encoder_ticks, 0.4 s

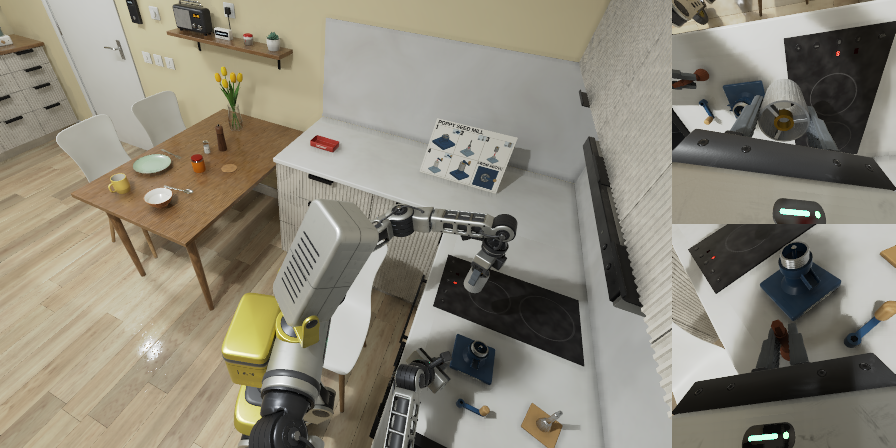R joints 50 16 -68 112 -157 67 39, 453 100 74, 58 56 -59, 69 -72 0, 13. L joints 108 40 -90 58 -84 107 162, 546 324 241, 0 0 -100, 61 79 0, 57. Torso joints 439. Base. Camera 143 -414 1058, -6 74 -68, 99 13 6
2615,2227,1273,3320,260,2811,2494,13,3273,2500,1022,2712,1093,3262,3886,57,439,0,0,2048

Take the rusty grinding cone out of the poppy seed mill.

2600,2231,1266,3311,245,2793,2493,0,3274,2500,1022,2712,1093,3262,3887,47,439,0,0,2048
